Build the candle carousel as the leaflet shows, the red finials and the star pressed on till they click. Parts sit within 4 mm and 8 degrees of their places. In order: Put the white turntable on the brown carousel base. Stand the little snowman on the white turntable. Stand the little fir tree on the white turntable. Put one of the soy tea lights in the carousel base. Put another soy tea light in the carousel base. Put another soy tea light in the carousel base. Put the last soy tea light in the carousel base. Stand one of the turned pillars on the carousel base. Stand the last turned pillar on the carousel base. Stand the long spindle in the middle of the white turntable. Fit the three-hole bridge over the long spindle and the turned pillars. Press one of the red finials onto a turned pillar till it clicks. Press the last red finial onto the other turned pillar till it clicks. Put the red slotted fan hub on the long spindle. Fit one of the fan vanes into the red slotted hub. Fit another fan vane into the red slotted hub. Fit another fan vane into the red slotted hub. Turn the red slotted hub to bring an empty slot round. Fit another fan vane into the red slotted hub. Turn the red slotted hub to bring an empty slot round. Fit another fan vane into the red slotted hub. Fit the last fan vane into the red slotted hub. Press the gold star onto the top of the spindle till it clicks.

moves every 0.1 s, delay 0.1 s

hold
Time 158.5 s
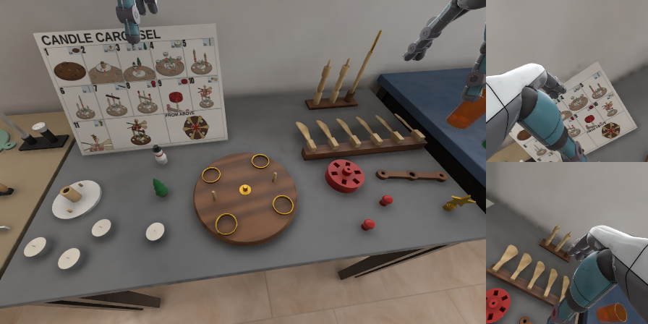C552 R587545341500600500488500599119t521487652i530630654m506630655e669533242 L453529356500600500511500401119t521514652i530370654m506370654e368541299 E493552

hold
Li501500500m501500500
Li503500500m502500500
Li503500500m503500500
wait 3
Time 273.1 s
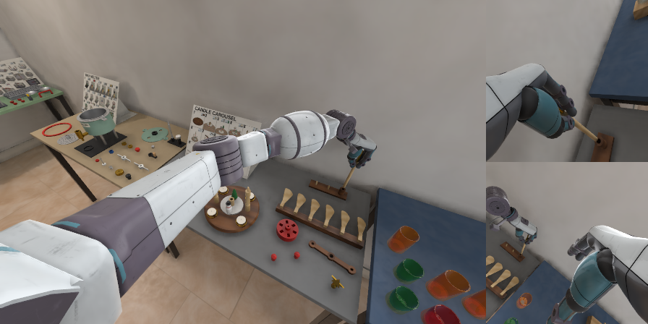C543 R636556326500600500531500595119t521486652i530630654m506630655e653495188 L616640406513599508403514479000t521452653i534436654m509430654e482584349 E518542

L501500500
Li499502500m500504499
Lt500495498
Li499503499m500504498
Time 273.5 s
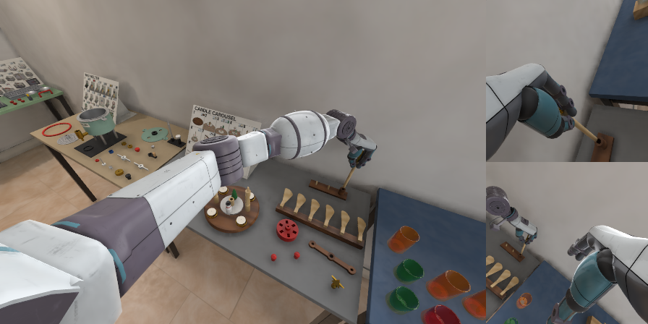C543 R636556325500600500531500595119t521486652i530630654m506630655e652495188 L616640406513599507403514479000t521452653i534435654m509430654e482584349 E518542

L500499499t500494498m500505498
hold
Lt500493498
Lm500504498
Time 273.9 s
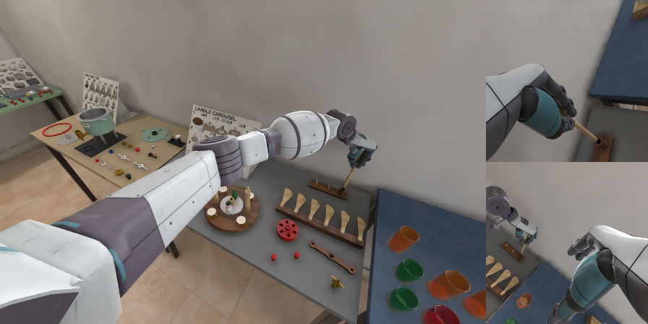C543 R636556326500600500531500595119t521486652i530630654m506630655e653495188 L616640405513599507403514479000t521453653i533436654m509431654e482584349 E518542

hold
L497498499
L491494499
L479489498t500492498
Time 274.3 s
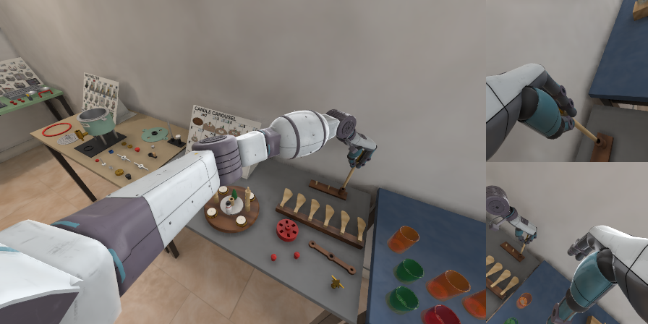C543 R636556326500600500531500595119t521486652i530630654m506630655e652495188 L616640405513599507403514479000t521453653i534436654m509430654e481584349 E518542

L465486496e457497513
L453485494m500505498
L448486493
L447487492
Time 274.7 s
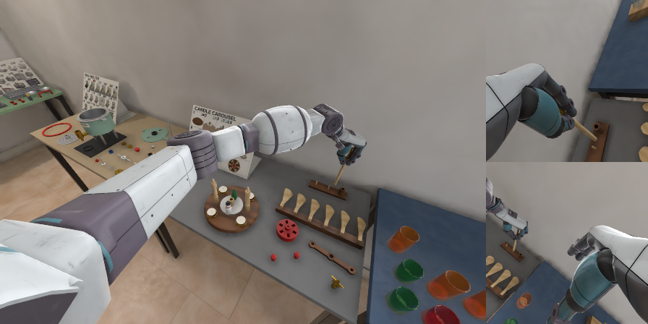C543 R636556325500600500531500595119t521486652i530630654m506630655e653495187 L600634403513599508403515479000t521452653i534436654m509430654e465584354 E518542

L447488492
L447488492e446496502
L447489492e447494500
L447488493498501501500e448494497
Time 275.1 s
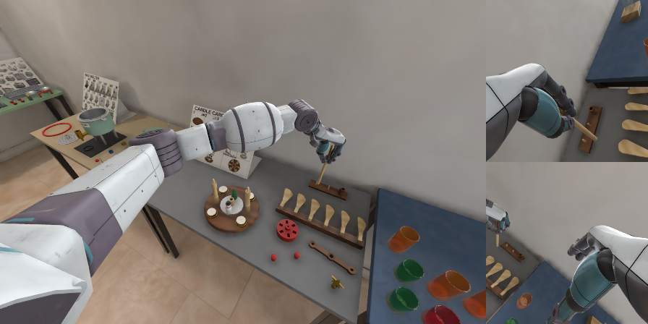C543 R636556325500600500531500595119t521486652i530630654m506630655e653495187 L581629400514599508403515479000t521452653i534436654m509430654e441584355 E518542

L446489493e450494494
L446489492e450493492
L447488492e450493490
L447489492e451492488
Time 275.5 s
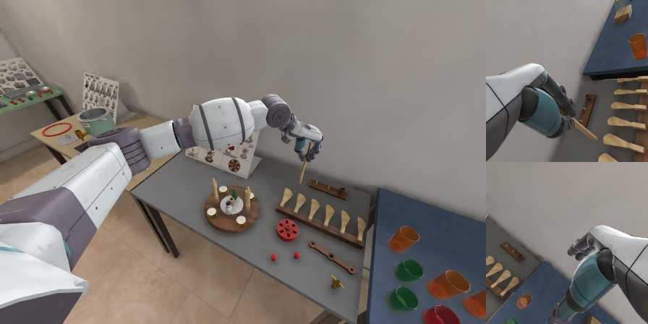C543 R636556326500600500531500595119t521486652i530630654m506630655e653495187 L556623397513599508403515480000t521452653i534436654m509430654e419581353 E518542

L447488493e452491486
L447488493e452489484
L447489492
L447489492
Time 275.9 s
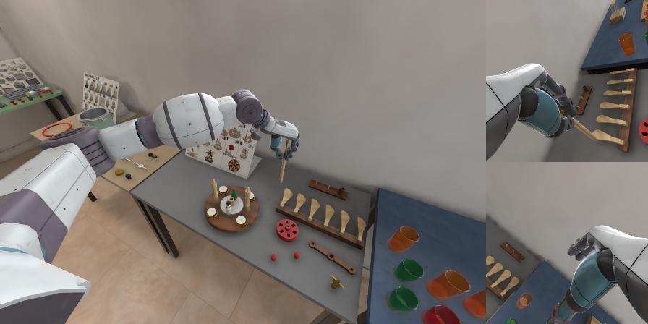C543 R636556326500600500531500595119t521486652i530630654m506630655e653495188 L536619394513599507403515480000t521452653i534436654m509430654e398578348 E518542

L446489492498500501500
L446493492
L446497493
L448506493e459488471
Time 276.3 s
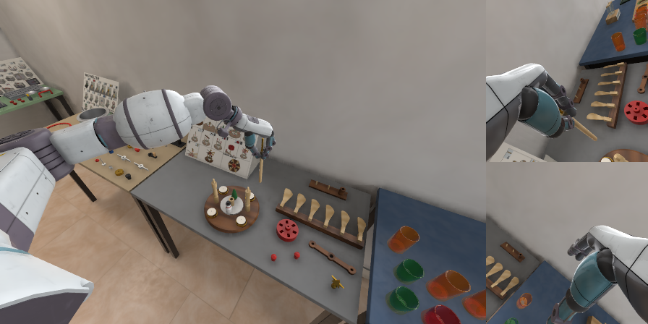C543 R636556325500600500531500595119t521486652i530630654m506630655e653495187 L511614390513599507403514479000t521452653i534436654m509430654e379573338 E518542

L450516493e462490471
L455526494499500500500
L460535494
L470530497
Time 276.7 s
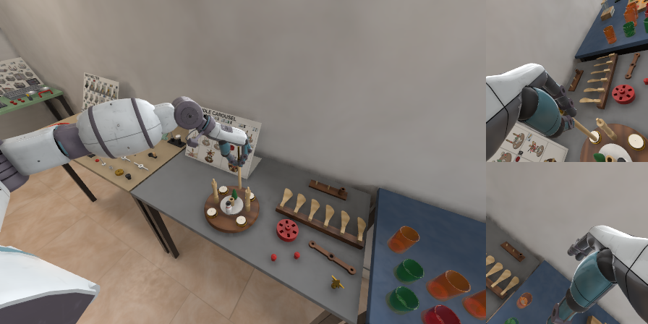C543 R636556325500600500531500595119t521486652i530630654m506630655e653495188 L493621388513599506403514479000t521452653i534436654m509430654e363570326 E518542

L482523498
L492515499m499506497
L497507500499500501500
hold
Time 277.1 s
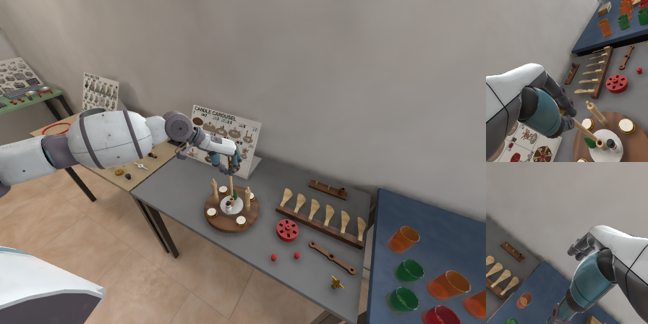C543 R636556325500600500531500595119t521486652i530630654m506630655e653495187 L484631386513599506403514479000t521452653i534436654m509430654e357570320 E518542

hold
hold
L500505500499500501500
L500511500
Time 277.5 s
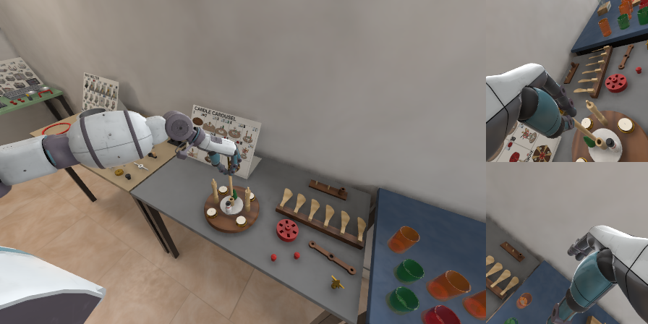C543 R636556325500600500531500595119t521486652i530630654m506630655e653495187 L484631387512599505403513479000t521452653i534436654m509431654e357571320 E518542

L501514500498500501500
L501513500
L501511500
L500511500
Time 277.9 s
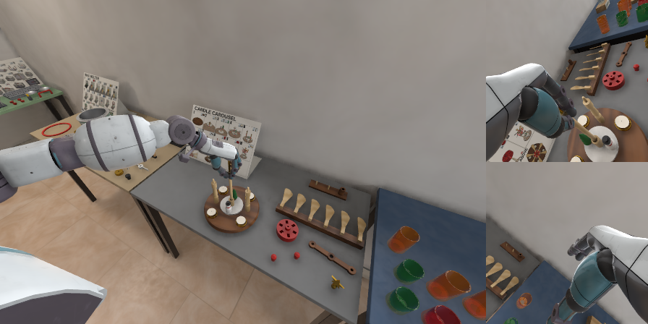C543 R636556325500600500531500595119t521486652i530630654m506630655e652495187 L484636386511599503403511479000t521452653i534436654m509431654e359573321 E518542

L500514500
L499517500
L500515500
L500510500
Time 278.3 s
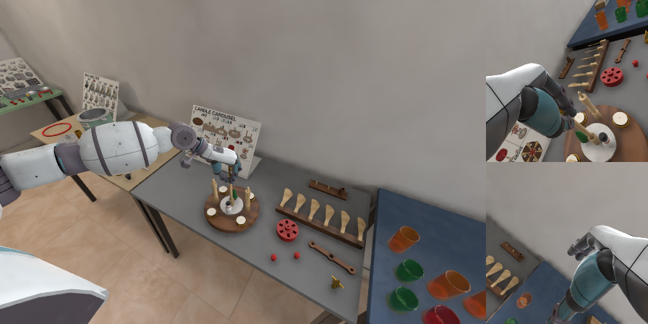C543 R636556325500600500531500595119t521486652i530630654m506630655e653495187 L484643387511599503403511479000t521452653i534436654m509431654e359575321 E518542

L500505500
hold
hold
Lt500496499i500501500m500503499
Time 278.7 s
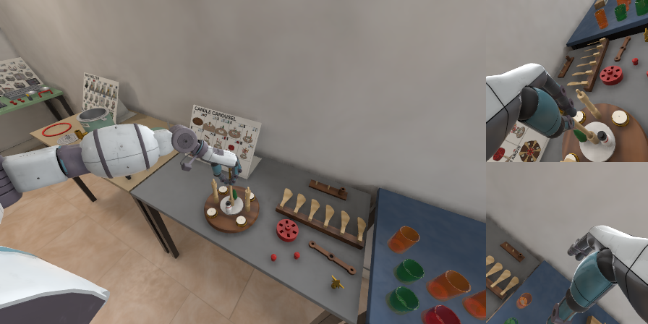C543 R636556325500600500531500595119t521486652i530630654m506630655e653495188 L484644387511599503403511479000t521452653i534436654m509431654e360576321 E518542

Lt500501500i500501500m500501500
Li500499500m500499500
Lt500501500
Li500498500m500498500
Lt500501500i500498500
Lt500505500i500494500m500495500
Lt500506500i501488500m500492500
Lt500505500i500489500
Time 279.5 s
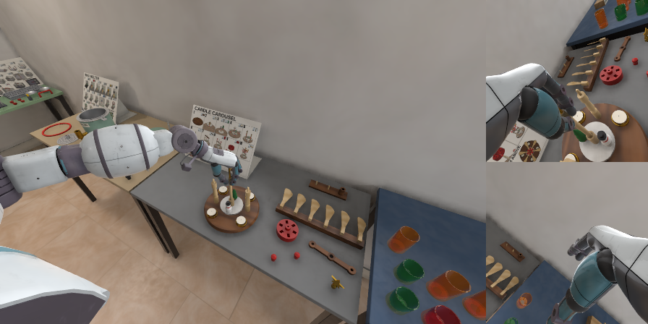C543 R636556325500600500531500595119t521486652i530630654m506630655e653495187 L484645386511599503403511479005t521455653i534433654m509427654e360576321 E518542

Li500494500m500498500
Li499499500m500502500
hold
hold
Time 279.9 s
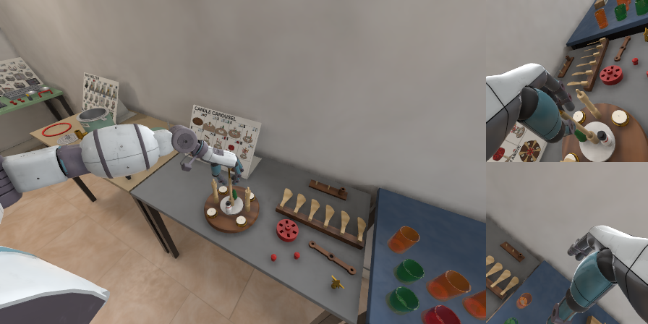C543 R636556325500600500531500595119t521486652i530630654m506630655e653495187 L484645387511599503403511479017t521460653i534423654m509422654e360576321 E518542

hold
L500492500t500502500i500499500m500498500e499493502
L500482500
L500471500
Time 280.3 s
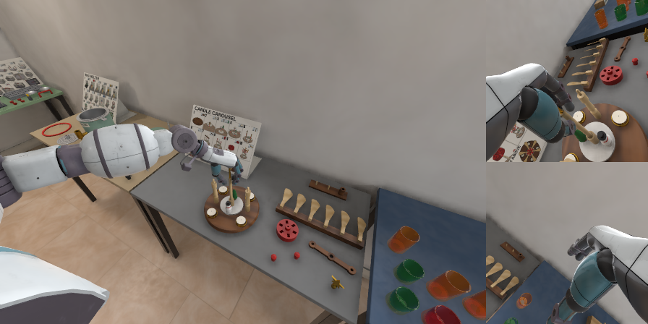C543 R636556325500600500531500595119t521486652i530630654m506630655e653495187 L484644386511599503403511479017t521460653i533423654m509423654e359575321 E518542

L500465499
L501462499
L504464498t500503500i500497500m500498500
L514471493499497501500t500504500i500496500m500496500
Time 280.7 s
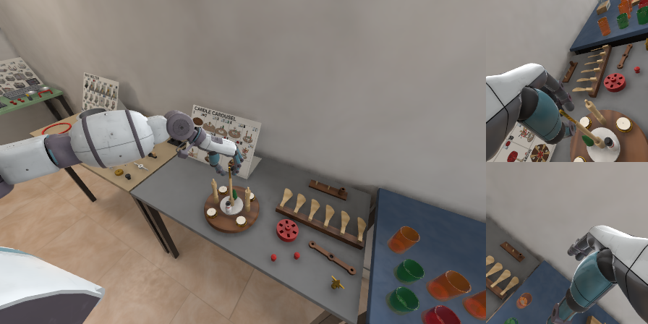C543 R636556325500600500531500595119t521486652i530630654m506630655e653495187 L484629386511599503403512479020t521462653i533422654m509422654e358570321 E518542

L525480487499494501500t500504500
L537494480499492502500
L544507477500491502500e521510518
L547517476500491501500e526516519
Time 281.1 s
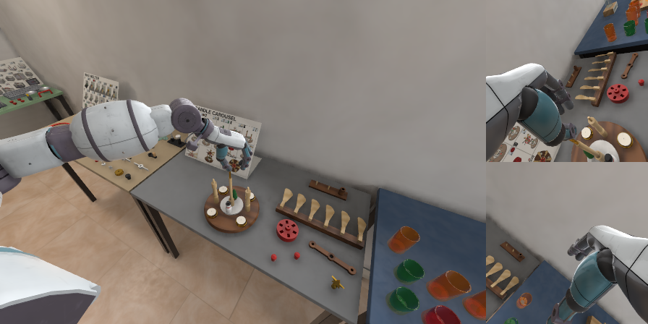C543 R636556325500600500531500595119t521486652i530630654m506630655e653495187 L493621381509600502405509472027t521466653i533419654m509418654e362570325 E518542

L545523476500491501500e528522517
L543528476500491501500e531528516
L543529477500490501500e534531514
L543530477500491501500e537534512
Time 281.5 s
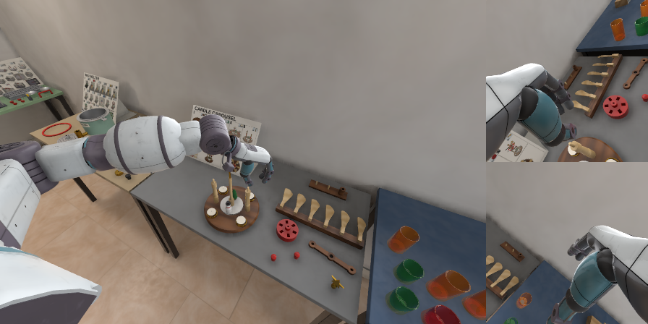C543 R636556325500600500531500595119t521486652i530630654m506630655e652495188 L510629372507600503408507461028t521466653i533418654m509418654e374578333 E518542

L543530477500491501500e539535510
L542532476499491501500e541537508
L542531477500491501500e543537506
L542531478500491501500
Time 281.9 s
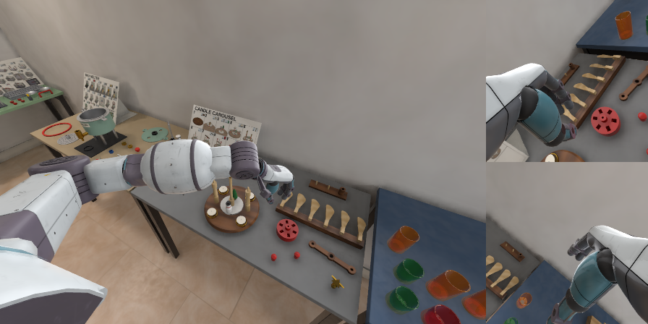C543 R636556326500600500531500595119t521486652i530630654m506630655e652495188 L530643361504600502415505447028t521466653i533418654m509418654e390593338 E518542

L542532477500491501500
L542532477500491501500
L541532477500491501500e548533494
L541533477500492501500e548531492
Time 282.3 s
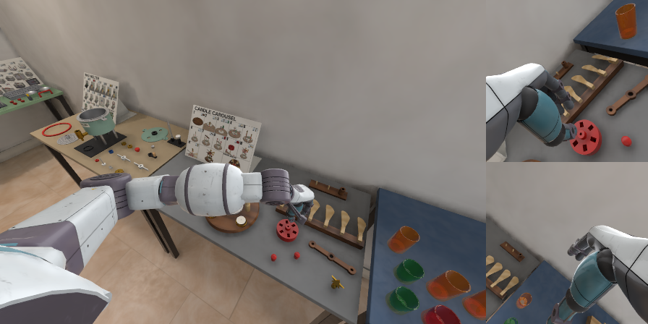C543 R636556325500600500531500595119t521486652i530630654m506630655e652495188 L545654353503600501422503437028t521466653i533418654m509418654e410608337 E518542

L541533478500492501500e548530489
L539535478499492501500e546530486
L535534481499492501500e542526485
L524529486500495501500
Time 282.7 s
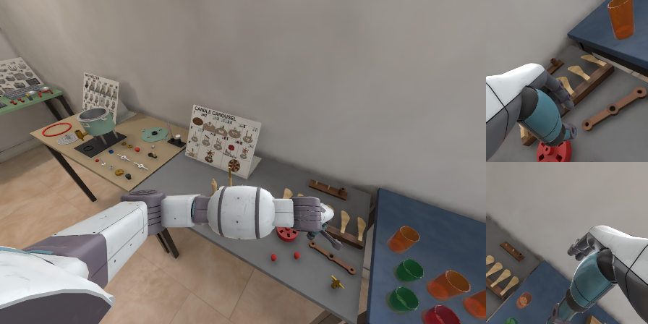C543 R636556325500600500531500595119t521486652i530630654m506630655e652495188 L565669342501600500432501427028t521466653i533418654m509418654e430621333 E518542

L513521492501498500500
L504512497500499500500
hold
hold
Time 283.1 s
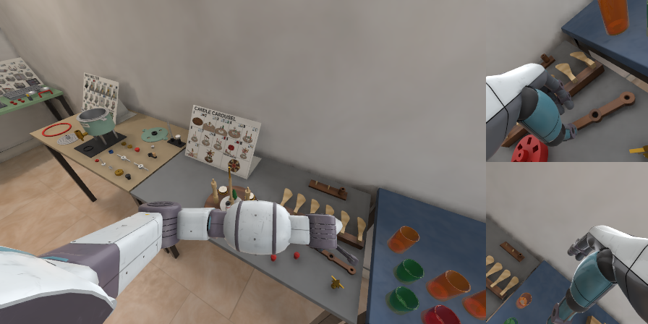C543 R636556325500600500531500595119t521487652i530630654m506630655e652495188 L571678338500600500436500423028t521466653i533418654m509418654e438627329 E518542

hold
hold
hold
L500505500
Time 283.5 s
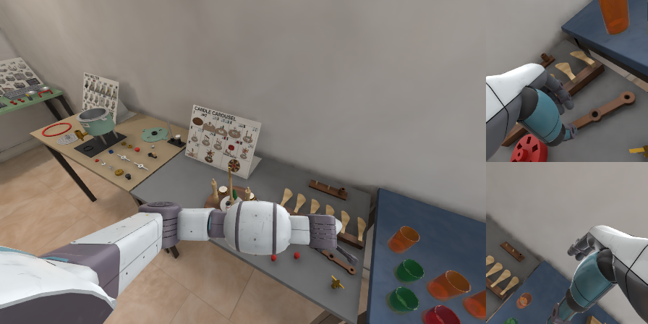C543 R636556325500600500531500595119t521486652i530630654m506630655e652495187 L571678338501600499436500423028t521466653i533418654m509418654e438627329 E518542

L500512500501501500500
L500519499
L500522500
L501519500e500504495
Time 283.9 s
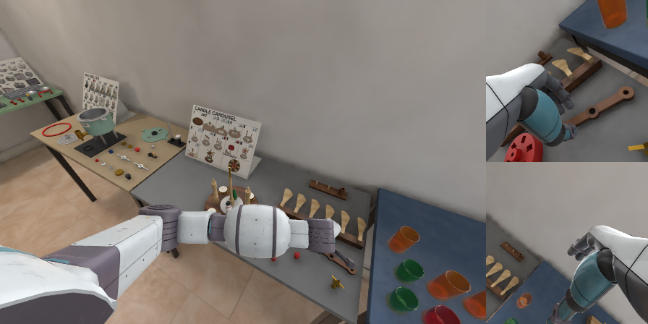C543 R636556325500600500531500595119t521486652i530630654m506630655e653495187 L572684338500600500435500424028t521466653i533418654m509418654e438628327 E518542

L500514500e500502498
L500507500
hold
hold
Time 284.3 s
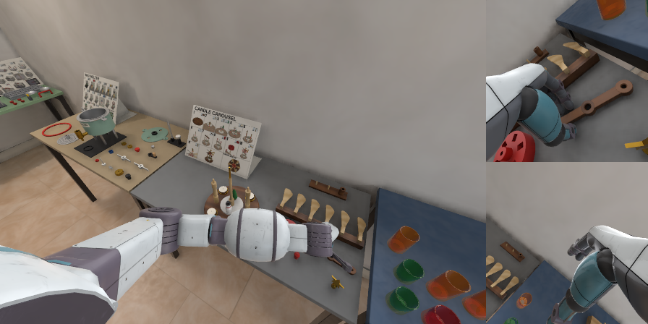C543 R636556325500600500531500595119t521486652i530630654m506630655e653495188 L572689338500600500435500424027t521466653i533418654m509418654e438629326 E518542

Lt501497500i500502500m500503500
Lt501496500i500503500m500504500
Lm500504500
Lt501495500i500503500m500504500
Li500503500m500504500
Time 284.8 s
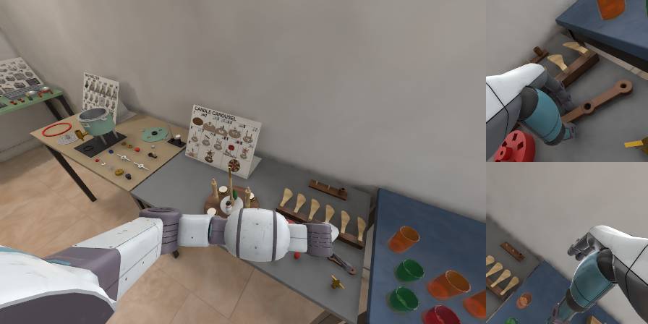C543 R636556325500600500531500595119t521486652i530630654m506630655e653495188 L572689338500600500435500424023t521465653i533421654m509421654e438629326 E518542

Lt500495500i500503500m500504500
Lt500495500i500503500m500504500
Lt500494500i500503501m500504501
Lt501498499i500504500m501500500
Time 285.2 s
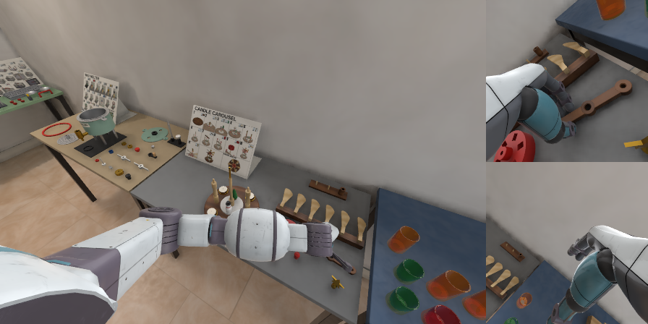C543 R636556325500600500531500595119t521486652i530630654m506630655e653495188 L572688338500600500435500424018t521463654i533424654m509425654e438629326 E518542

Li500505500m500499500
Lt501493498i500501499m500503498
L500502501t501488498i499502499m500505499
Lt502484496i499504498m500507498
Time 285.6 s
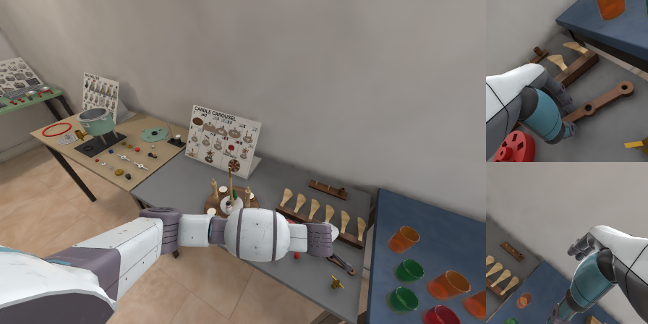C543 R636556325500600500531500595119t521486652i530630654m506630655e653495188 L572688338500600500435500424016t521463653i534427655m509426655e438629326 E518542

Li499505498
Li499506498
hold
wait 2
L500498501
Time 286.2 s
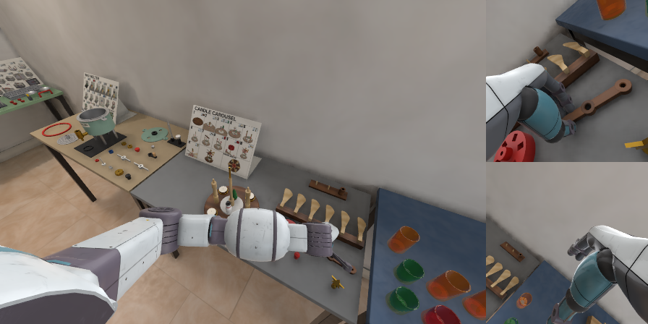C543 R636556325500600500531500595119t521486652i530630654m506630655e653495188 L572689338500600500435500424013t521460653i533426654m510427655e438629326 E518542

L500493501
L500488500
L500486500
L500489500
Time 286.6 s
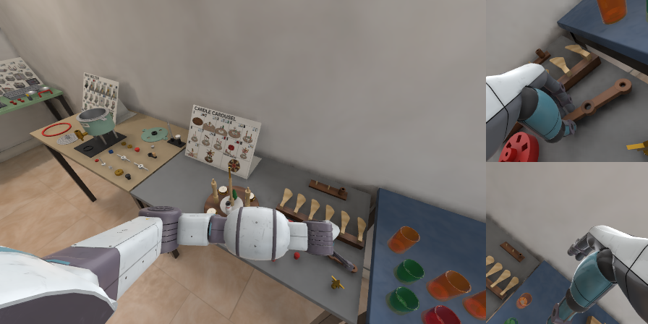C543 R636556325500600500531500595119t521486652i530630654m506630655e652495187 L572685338501600500435501424013t522460653i533426654m510427655e438629326 E518542

hold
hold
hold
Lt500487497m499507497
L499498500
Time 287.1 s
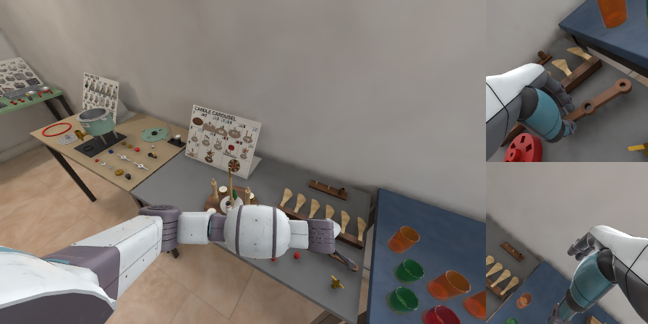C543 R636556325500600500531500595119t521486652i530630654m506630655e653495187 L572683338500600500435501424013t522460653i533426654m510427655e438628327 E518542

L496493502
L490487505500499500500
L479479511499497500500e482488508
L469472516499496500500e472484511
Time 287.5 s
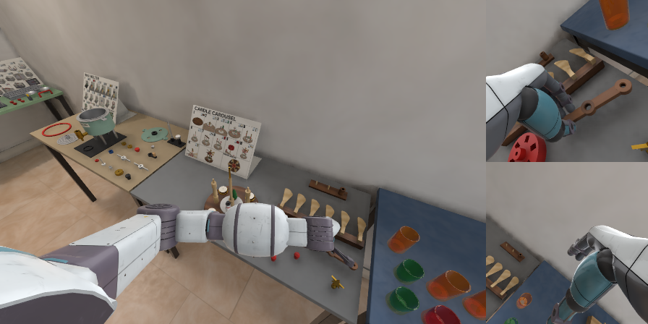C543 R636556325500600500531500595119t521486652i530630654m506630655e652495187 L570680339501600501435501424013t521460654i533426654m509427655e436627328 E518542

L463467520500496500500e467481511
L461468520499497501500e466481510
L461466522499496501500e466480509
L461467521499496501500e466479507
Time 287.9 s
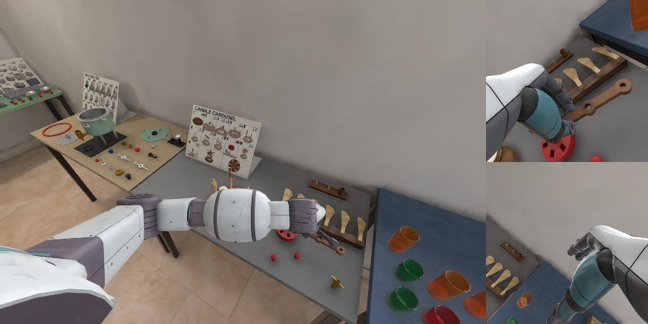C543 R636556325500600500531500595119t521486652i530630654m506630655e653495187 L556667347501600500440500420013t521460654i533426654m509427655e423620332 E518542

L461468521500496501500e465478506
L461467522500496501500e466476505
L460468521499496501500e466476504
L460467521499496500500e466475503
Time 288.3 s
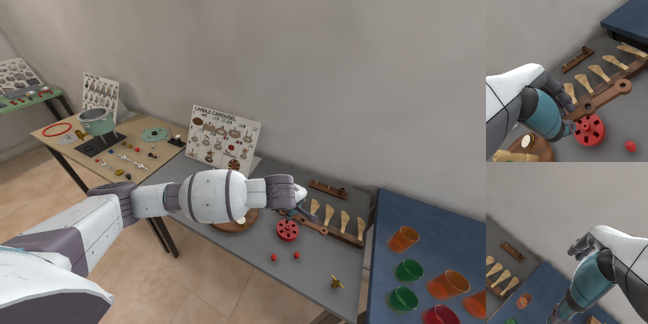C543 R636556326500600500531500595119t521486652i530630654m506630655e653495188 L539654356500600500444500417013t521460654i533426654m509427655e409611335 E518542

L461467521499496500500
L461467521499496501500
L461466521500496501500
L461467521500496501500
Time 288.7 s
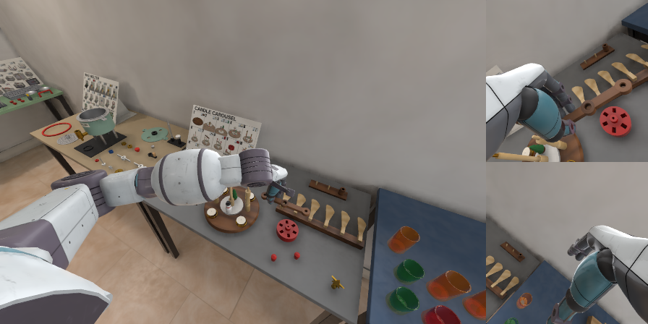C543 R636556325500600500531500595119t521486652i530630654m506630655e653495187 L522639365500600499449499414013t521460654i533426654m509427655e394601335 E518542

L460468521499496501500e469471496
L460468521499496500500e469470494
L459470522499496500500e469472491
L458474522499496500500e469475488
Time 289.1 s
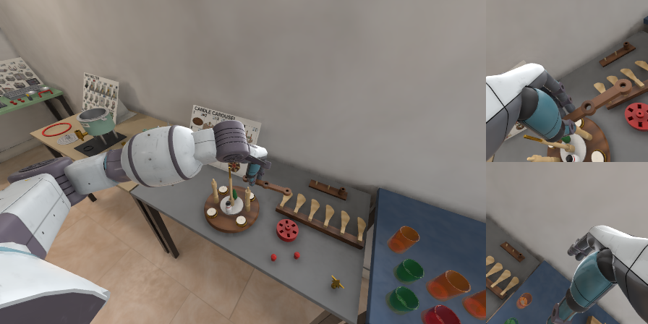C543 R636556325500600500531500595119t521486652i530630654m506630655e653495187 L506626374500600499455499411013t521460654i533426654m509427655e380589333 E518542

L455480524500495501500e469476485
L453488525500495501500e469478482
L455496524499495500500
L459503521499496500500
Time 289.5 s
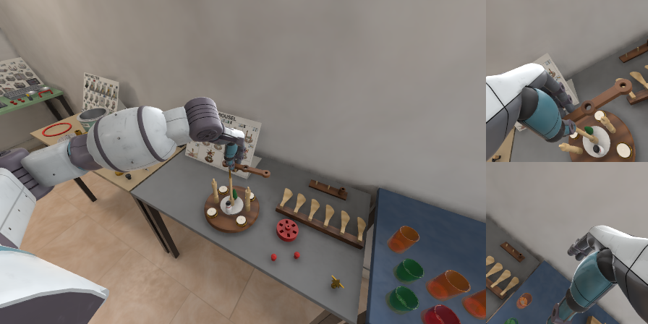C543 R636556326500600500531500595119t521486652i530630654m506630655e653495188 L487617384500600498461498408013t521460654i533426654m509427655e367579327 E518542

L472507515
L485509509500499500500
L495507503
L500502501501499501500
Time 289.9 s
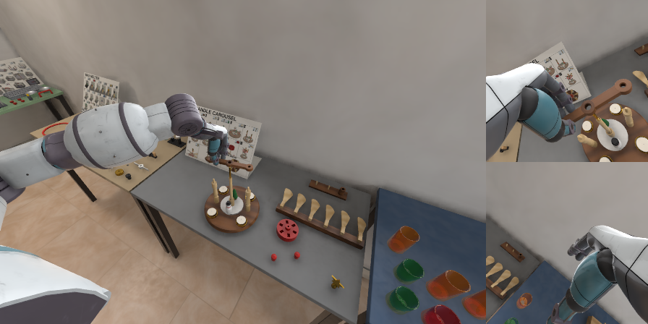C543 R636556326500600500531500595119t521486652i530630654m506630655e653495188 L475619391500600497464497407013t521460654i533426654m509427655e360575321 E518542

hold
hold
L500505500
L501511500
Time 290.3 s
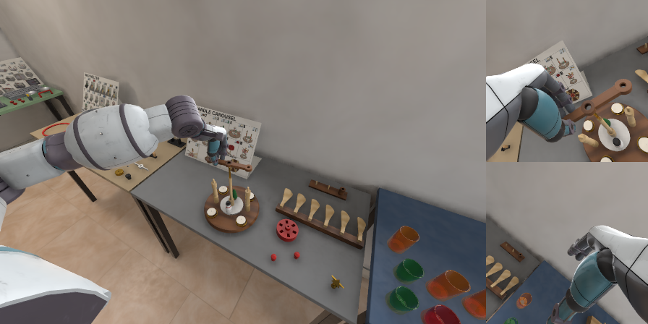C543 R636556326500600500531500595119t521486652i530630654m506630655e652495188 L474620391499600498465498406013t521460654i533426654m509427655e360576321 E518542

L501515500t500487496i500505498m499508496
L501515501
L500519500
L500523500
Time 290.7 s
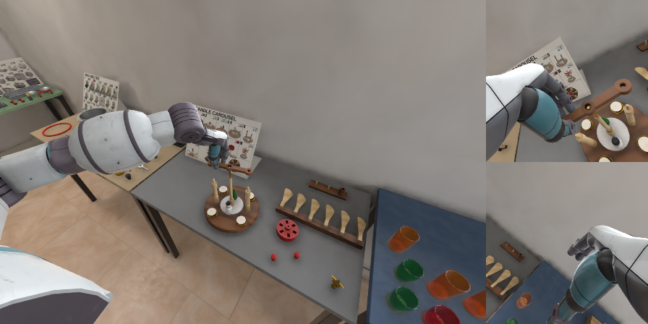C543 R636556326500600500531500595119t521486652i530630654m506630655e653495188 L475624391499600498465498406013t521460654i534426654m509428654e360578321 E518542

L500523500
L499519500
L499511500
hold
